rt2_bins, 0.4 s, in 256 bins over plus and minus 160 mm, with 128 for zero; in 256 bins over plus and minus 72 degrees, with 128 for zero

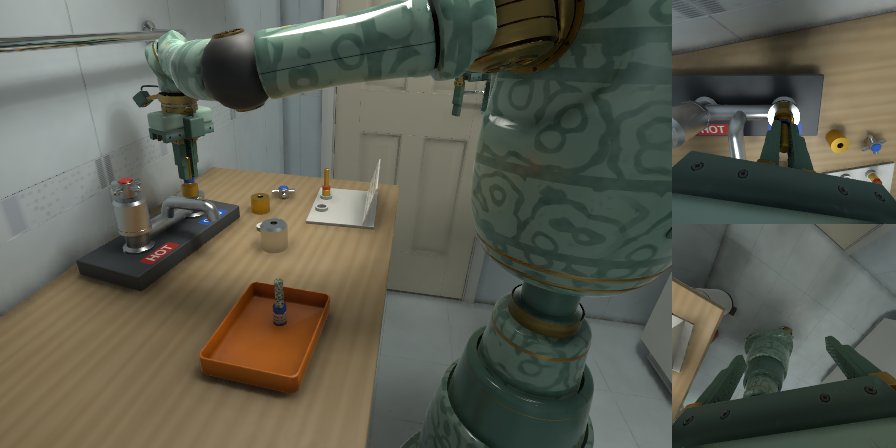R 413 -232 204, 0 0 -100, 0 -100 0, 110. L 527 480 123, 0 0 -100, 36 -93 0, 11. Base. Camera -266 698 409, 72 -53 -45, -58 -81 3

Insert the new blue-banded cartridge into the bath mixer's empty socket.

0 128 128 128 128 128 128 0 128 128 120 128 128 128 255 128 128 128
